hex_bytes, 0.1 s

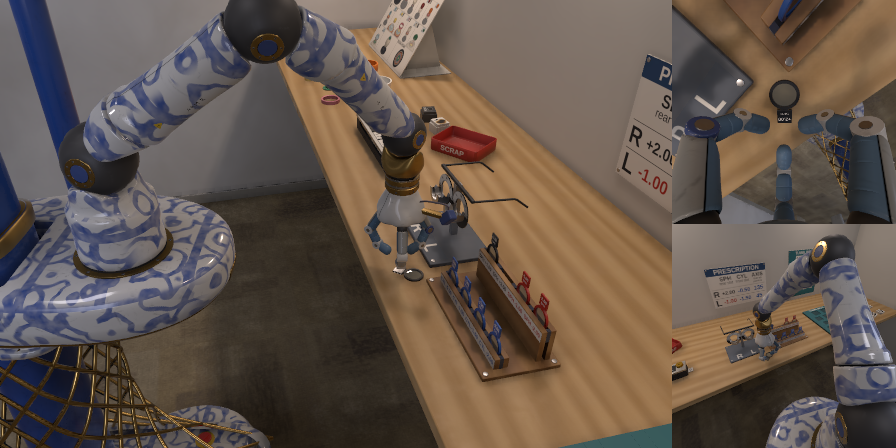R 106 648 879, 1 100 -1, -88 0 -47, 35, tips 0 -26 132, 22 13 132, -22 13 133. Camera 680, -1 55 84, 100 2 0

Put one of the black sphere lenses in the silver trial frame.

7F580384B800800800C09800800800800800800800800800
